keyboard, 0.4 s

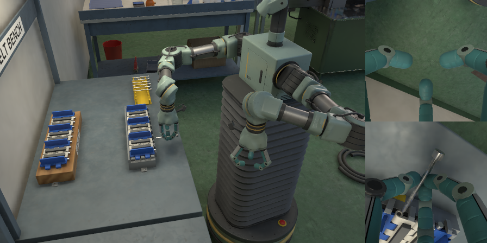R -71 887 1127, 0 100 0, 18 0 -98, 3, tips 0 -17 146, 6 2 147, -6 2 148. L 220 751 803, 0 100 -1, 26 1 97, 36, tips 0 26 132, 23 -13 132, -22 -13 132. Base. Camera 942, -1 58 81, 100 1 0

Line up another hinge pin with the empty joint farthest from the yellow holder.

R> a8 f5 s2 e1 l1 x3 L> x1
